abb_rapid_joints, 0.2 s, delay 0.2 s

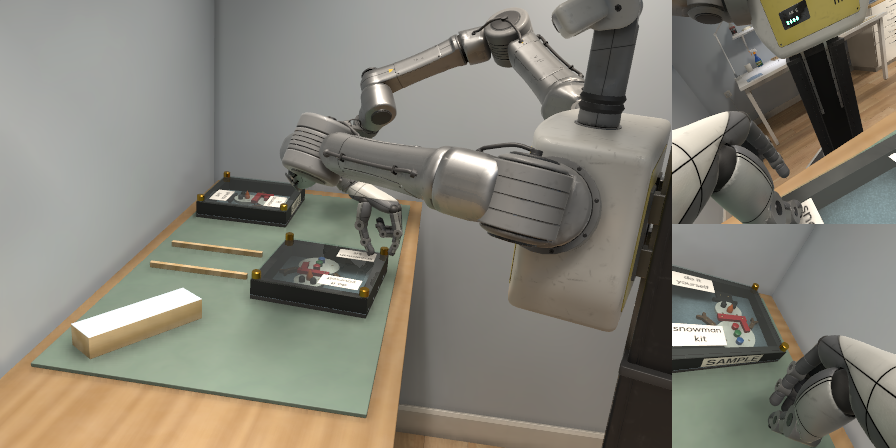R joints 106 71 -125 85 -101 43 -107, 700 -416 120, 0 0 -100, 89 -46 0, 5, tips 17 40 134, 25 61 135, 7 62 136, -11 43 72. L joints 93 5 -103 53 -30 93 69, 453 -144 77, -21 17 -96, 96 23 -17, 16, tips 15 -27 134, 16 -72 135, 7 -47 80, -11 -44 71. Torso joints 652. Base. Camera -94 1113 635, 43 -83 -35, -87 -48 6
T_ROB_R: MoveAbsJ [106.1,70.6,-124.6,85.4,-101.3,43.2,-107.2], vmax, fine, tool0;
T_ROB_R: g_MoveTo 5.4;
T_ROB_R: Set_thumb [16.8,39.9,134.4];
T_ROB_R: Set_index [25.4,61.3,135.5];
T_ROB_R: Set_middle [7.2,61.7,135.8];
T_ROB_R: Set_ring [-10.7,43.1,71.7];
T_ROB_L: MoveAbsJ [93.0,5.4,-103.1,53.0,-30.1,92.8,69.4], vmax, fine, tool0;
T_ROB_L: g_MoveTo 15.8;
T_ROB_L: Set_thumb [14.8,-27.4,133.9];
T_ROB_L: Set_index [16.5,-72.3,135.5];
T_ROB_L: Set_middle [6.8,-46.6,80.4];
T_ROB_L: Set_ring [-10.8,-43.9,71.4];
Set_torso [652.4];
Set_base [0.0,0.0,0.0];

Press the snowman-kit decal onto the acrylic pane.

T_ROB_R: g_MoveTo 5.5;
T_ROB_R: Set_thumb [17.2,39.9,134.4];
T_ROB_R: Set_index [25.4,61.4,135.5];
T_ROB_R: Set_middle [6.9,61.6,135.8];
T_ROB_R: Set_ring [-10.7,43.1,71.8];
T_ROB_L: MoveAbsJ [92.6,4.5,-104.0,47.8,-30.1,96.0,66.6], vmax, fine, tool0;
T_ROB_L: g_MoveTo 8.0;
T_ROB_L: Set_thumb [15.0,-32.1,133.9];
T_ROB_L: Set_index [16.6,-64.1,135.6];
T_ROB_L: Set_middle [6.7,-46.7,80.6];
T_ROB_L: Set_ring [-10.8,-43.9,71.5];
